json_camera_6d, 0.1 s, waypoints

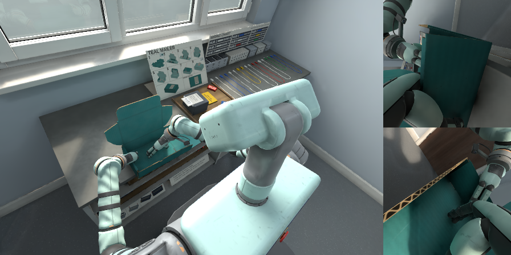R -166 120 941, -27 50 82, -79 37 -49, 81, tips 13 -10 102, 18 91 103, 4 90 105. L -290 142 877, -41 11 90, -82 39 -42, 16, tips 13 -21 104, 18 -50 105, 4 -49 105. Base. Camera 1537, 14 -65 -75
{"right": {"position": [-0.166, 0.120, 0.941], "rotation": [0.548, 0.783, -0.294, -0.792, 0.371, -0.485], "gripper": 0.081, "thumb": [0.013, -0.010, 0.102], "index": [0.018, 0.091, 0.103], "middle": [0.004, 0.090, 0.105]}, "left": {"position": [-0.290, 0.142, 0.877], "rotation": [0.404, 0.912, 0.071, -0.817, 0.395, -0.421], "gripper": 0.016, "thumb": [0.013, -0.021, 0.104], "index": [0.018, -0.050, 0.105], "middle": [0.004, -0.049, 0.105]}, "base": [0.000, 0.000, 0.000]}

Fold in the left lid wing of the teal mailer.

{"right": {"position": [-0.167, 0.126, 0.948], "rotation": [0.548, 0.780, -0.302, -0.795, 0.374, -0.478], "gripper": 0.081, "thumb": [0.017, -0.005, 0.104], "index": [0.018, 0.092, 0.103], "middle": [0.005, 0.090, 0.107]}, "left": {"position": [-0.291, 0.142, 0.878], "rotation": [0.405, 0.912, 0.070, -0.817, 0.395, -0.420], "gripper": 0.012, "thumb": [0.012, -0.021, 0.104], "index": [0.018, -0.046, 0.105], "middle": [0.004, -0.046, 0.106]}, "base": [0.000, 0.000, 0.000]}
